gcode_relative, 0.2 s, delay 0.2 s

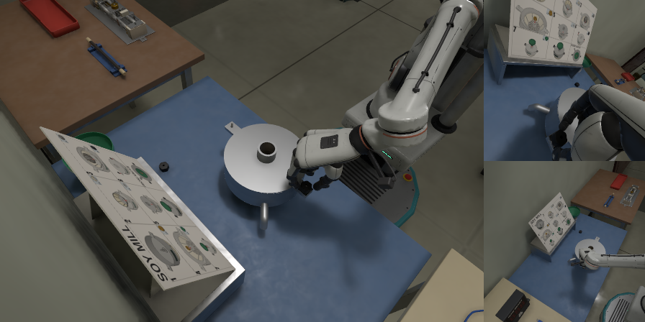R 613 75 163, 0 0 -100, 64 -77 0, 18, tips 18 39 177, 26 93 178, 10 63 99, -14 58 88, -31 58 79. Base. Camera 1032 284 888, -37 -42 -83, -78 62 4

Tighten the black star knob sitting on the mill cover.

G91 G1 X0.0 Y0.0 Z0.0 A0.0 B0.0 C0.0 S0.0
M100 (thumb) 6.0 7.3 -0.8
M100 (index) -3.4 -6.5 -1.9
